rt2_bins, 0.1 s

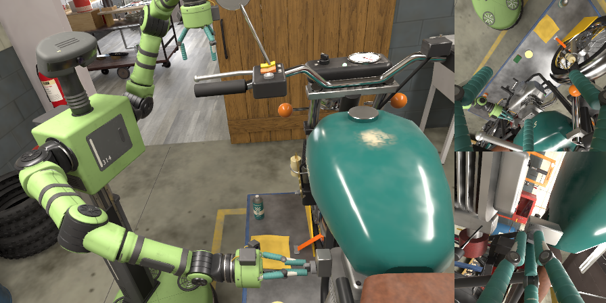R 795 -149 1088, 93 36 -2, -27 74 62, 12. L 404 214 1439, 0 0 -100, 0 100 0, 102. Camera 922 -579 1714, -44 71 -55, 89 44 -14

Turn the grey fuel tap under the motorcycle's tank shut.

0 128 127 128 120 126 129 254 128 128 128 128 128 128 0
